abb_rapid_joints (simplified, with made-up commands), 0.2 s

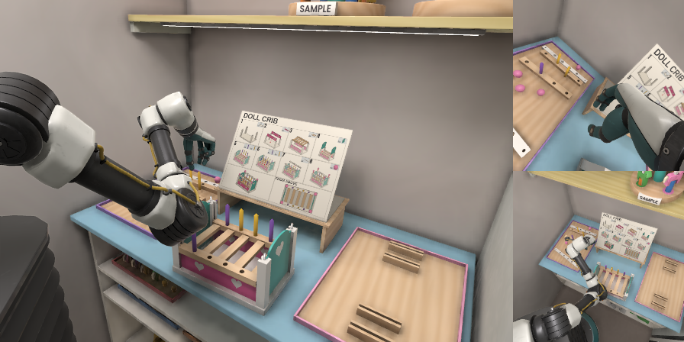R joints 19 38 109 15 -97 46, 480 -454 216, 1 2 -100, 75 -66 0, 36, tips 15 21 125, 24 72 125, 6 73 125, -10 41 66, -21 39 60. Torso joints 351. Base. Camera -467 -393 601, 89 -24 -40, -25 -97 3
MoveAbsJ [19.2,38.1,109.3,14.7,-96.8,45.6], v10, fine, tool0;
g_MoveTo 36.2;
Set_thumb [14.7,21.2,124.6];
Set_index [24.1,72.0,125.4];
Set_middle [5.7,72.8,124.9];
Set_ring [-10.0,40.5,65.7];
Set_little [-21.1,39.0,59.7];
Set_torso [351.3];
Set_base [0.0,0.0,0.0];

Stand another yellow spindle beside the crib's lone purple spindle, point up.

MoveAbsJ [19.2,38.1,109.5,14.7,-96.9,45.6], v300, fine, tool0;
g_MoveTo 36.4;
Set_thumb [14.9,21.3,124.6];
Set_index [24.1,72.5,124.9];
Set_middle [5.7,73.0,124.7];
Set_ring [-10.0,40.6,65.5];
Set_little [-21.2,39.1,58.9];
Set_base [42.0,-15.9,1.9];
